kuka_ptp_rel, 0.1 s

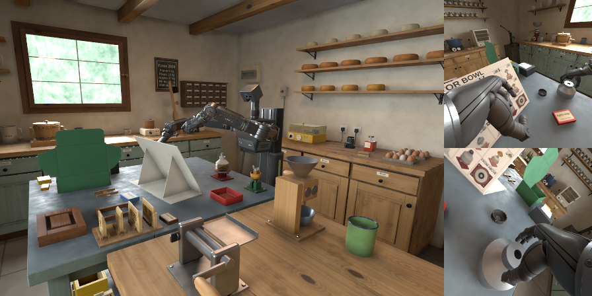R joints 100 44 -106 72 93 -47 10, 670 -257 84, 0 0 -100, 94 33 0, 62, tips 12 2 104, 20 76 105, 5 76 105, -8 34 55, -17 33 50. L joints 99 43 -74 75 107 -66 30, 618 140 282, -15 -57 -81, -97 26 0, 25, tips 13 -13 90, 14 -66 91, 5 -37 62, -8 -34 55, -18 -33 50. Torso joints 598. Base. Camera 1191 1489 491, -49 -85 -20, -87 50 2

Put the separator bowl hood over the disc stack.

R: GRIP(60.2)
R: SET_thumb({thumb_x 0.0, thumb_y 2.5, thumb_z 0.0})
R: SET_index({index_x 0.0, index_y -2.6, index_z 0.0})
R: SET_middle({middle_x 0.0, middle_y -2.9, middle_z 0.0})
